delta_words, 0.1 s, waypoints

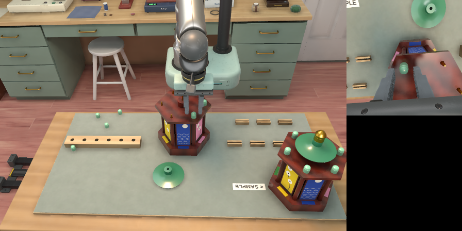R 37 618 700, 0 100 0, -100 0 4, 30. Camera 820, -3 67 74, 100 4 0

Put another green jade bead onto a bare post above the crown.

R left 44 up 23 away 16 tipaway 0
